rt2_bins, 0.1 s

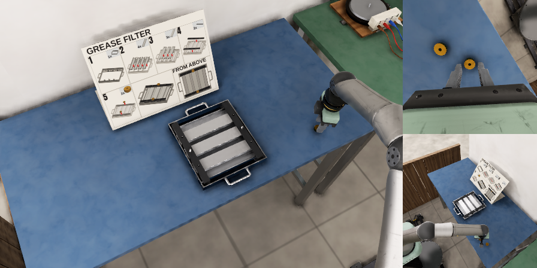R 603 -281 39, 0 0 -100, -83 56 0, 34. Base. Camera 194 423 1113, 44 -25 -86, -44 -90 3

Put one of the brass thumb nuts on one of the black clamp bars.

0 128 128 124 128 128 128 177 128 128 128
